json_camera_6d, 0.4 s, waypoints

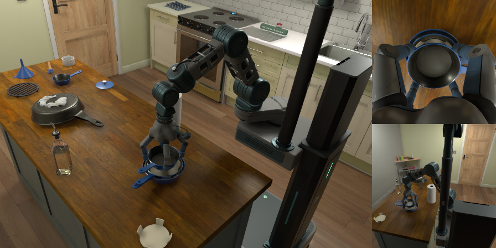R -83 117 1128, -6 83 56, -98 6 -18, 115, tips 0 -66 157, 66 0 158, 0 69 158, -68 0 157. Base. Camera 818, 5 -83 -56
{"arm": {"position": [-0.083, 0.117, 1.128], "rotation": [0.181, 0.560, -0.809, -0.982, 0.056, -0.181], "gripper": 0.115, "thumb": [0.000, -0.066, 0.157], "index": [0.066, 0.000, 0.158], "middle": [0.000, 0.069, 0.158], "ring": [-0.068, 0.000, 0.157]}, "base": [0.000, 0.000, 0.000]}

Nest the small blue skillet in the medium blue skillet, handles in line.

{"arm": {"position": [-0.083, 0.135, 1.140], "rotation": [0.181, 0.558, -0.810, -0.982, 0.053, -0.183], "gripper": 0.101, "thumb": [0.000, -0.037, 0.154], "index": [0.025, 0.002, 0.151], "middle": [-0.003, 0.024, 0.151], "ring": [-0.022, 0.002, 0.150]}, "base": [0.000, 0.000, 0.000]}
